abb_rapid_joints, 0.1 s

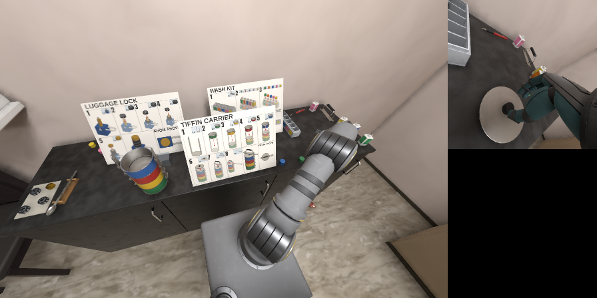R joints 57 47 -5 71 28 21 -31, 400 -526 56, 7 -8 -99, 63 -77 11, 39, tips 13 14 104, 18 65 106, 4 65 105. Torso joints 499. Base. Head -15 50. Camera 13 138 642, 62 -16 -77, -26 -97 0
MoveAbsJ [57.1,47.4,-5.0,70.9,27.8,21.1,-31.1], vmax, fine, tool0;
g_MoveTo 38.7;
Set_thumb [12.8,13.8,104.5];
Set_index [18.1,64.9,105.5];
Set_middle [3.7,65.2,105.5];
Set_torso [499.4];
Set_base [0.0,0.0,0.0];
Set_head [-14.9,50.4];

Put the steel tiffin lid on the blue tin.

MoveAbsJ [58.4,49.7,-3.4,70.7,28.3,19.0,-32.7], vmax, fine, tool0;
g_MoveTo 28.2;
Set_thumb [12.8,19.2,104.5];
Set_index [18.1,59.4,105.5];
Set_middle [3.7,60.7,105.5];
Set_base [0.1,-0.2,0.0];
